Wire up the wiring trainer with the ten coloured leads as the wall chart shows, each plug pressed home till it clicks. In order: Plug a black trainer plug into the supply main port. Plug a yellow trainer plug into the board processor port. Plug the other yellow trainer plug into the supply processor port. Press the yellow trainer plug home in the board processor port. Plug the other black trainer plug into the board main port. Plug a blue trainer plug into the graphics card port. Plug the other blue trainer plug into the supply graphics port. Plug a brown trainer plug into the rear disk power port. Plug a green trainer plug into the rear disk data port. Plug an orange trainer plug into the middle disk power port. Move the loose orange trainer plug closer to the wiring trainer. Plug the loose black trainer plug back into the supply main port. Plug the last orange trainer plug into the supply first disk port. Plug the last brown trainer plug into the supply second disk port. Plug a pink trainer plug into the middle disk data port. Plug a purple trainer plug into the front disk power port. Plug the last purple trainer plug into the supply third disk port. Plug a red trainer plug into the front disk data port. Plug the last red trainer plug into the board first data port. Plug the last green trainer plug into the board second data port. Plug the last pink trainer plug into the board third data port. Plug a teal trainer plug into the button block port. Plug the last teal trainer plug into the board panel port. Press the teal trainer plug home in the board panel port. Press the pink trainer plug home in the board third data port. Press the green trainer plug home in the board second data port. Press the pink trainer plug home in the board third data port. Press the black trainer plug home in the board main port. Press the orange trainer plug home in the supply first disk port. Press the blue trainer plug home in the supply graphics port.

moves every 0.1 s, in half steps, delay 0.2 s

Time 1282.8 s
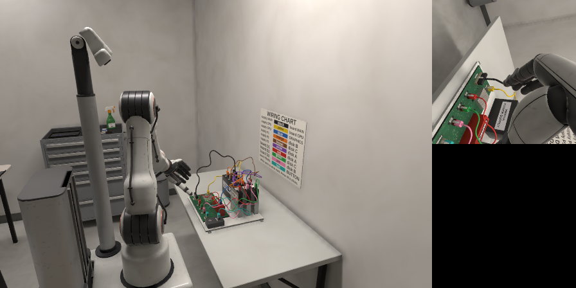C517 R460654571564575519472500596136t522484675i530644678m505649678r482649673l460646646e441532453

Rl500501500
hold
hold
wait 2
Rl500499500
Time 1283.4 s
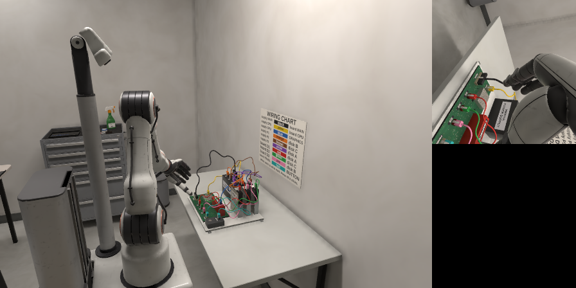C517 R460654571564575519472500596136t522484675i530644678m505649678r482649673l460648645e441532453

hold
hold
hold
hold
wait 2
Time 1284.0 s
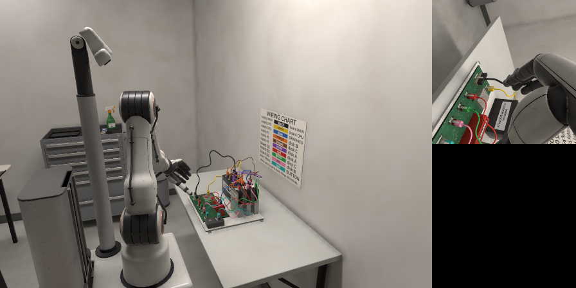C517 R460654571564575519472500596136t522484675i530644678m505649678r482649673l460647645e441532453

hold
hold
hold
hold
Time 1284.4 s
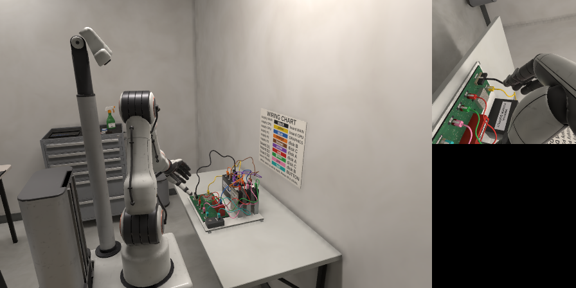C517 R460654571564575519472500596136t522484675i530644678m505649678r482649673l460647645e441532453

hold
hold
hold
hold
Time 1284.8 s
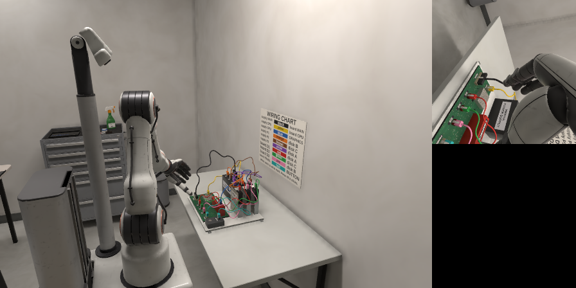C517 R460654571564575519472500596136t522484675i530644678m505649678r482649673l460647645e441532453

done
